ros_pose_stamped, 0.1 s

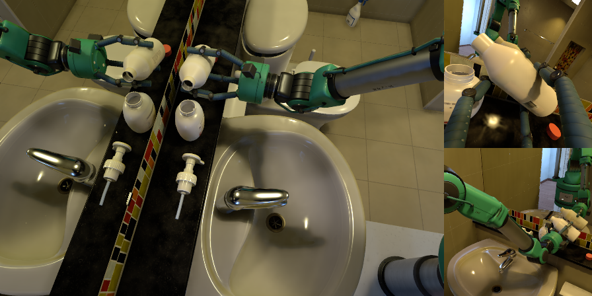R 943 -324 114, 100 -8 -3, 0 -42 91, 94. Camera 777 157 689, 7 -43 -90, -98 -17 0
pose: {position: {x: 0.9428, y: -0.3239, z: 0.1142}, orientation: {x: 0.619, y: 0.364, z: 0.570, w: 0.400}}
gripper: {position: 0.0944}

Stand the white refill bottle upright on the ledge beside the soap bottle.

pose: {position: {x: 0.9422, y: -0.3237, z: 0.1154}, orientation: {x: 0.619, y: 0.365, z: 0.569, w: 0.400}}
gripper: {position: 0.0770}
